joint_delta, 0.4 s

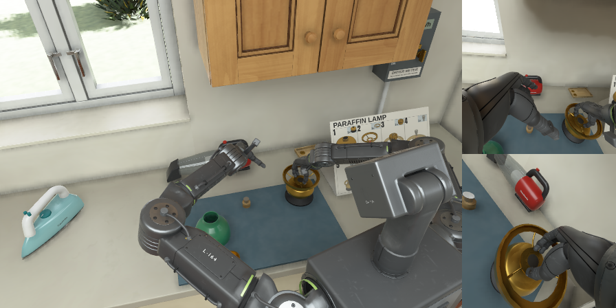R joints 87 47 -102 93 54 -52 60, 615 -211 114, 0 0 -100, 100 4 0, 35, tips 12 13 105, 20 59 105, 5 62 105, -9 36 47, -18 35 43. L joints 109 34 -107 98 73 -31 98, 601 -8 308, 3 -71 -71, -100 -4 0, 60, tips 13 11 103, 13 -88 104, 6 -36 63, -8 -33 56, -18 -33 50. Torso joints 833. Base. Camera -164 398 1030, 71 -30 -63, -42 -90 -5

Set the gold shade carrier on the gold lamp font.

R488496499493489509506485t502518497i499492498m500493498r500500500l500500500 Lt500500500i500499500m500500500r500500500l500500500 B500500500
